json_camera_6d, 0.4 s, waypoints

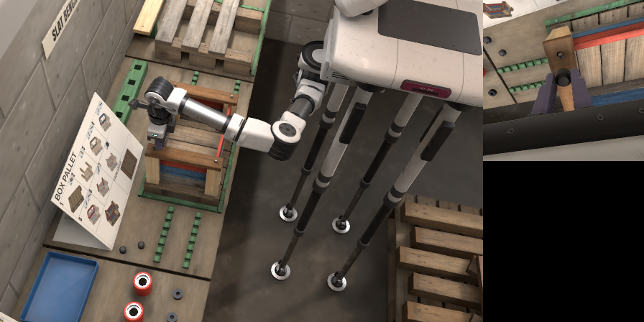R -250 -57 1617, -12 58 81, 17 -79 59, 21. Base. Camera 1583, 12 -57 -81
{"arm": {"position": [-0.250, -0.057, 1.617], "rotation": [-0.979, -0.203, 0.005, 0.167, -0.791, 0.589], "gripper": 0.021}, "base": [0.000, 0.000, 0.000]}

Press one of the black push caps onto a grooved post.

{"arm": {"position": [-0.266, -0.057, 1.622], "rotation": [-0.980, -0.201, 0.005, 0.166, -0.796, 0.583], "gripper": 0.000}, "base": [0.000, 0.000, 0.000]}
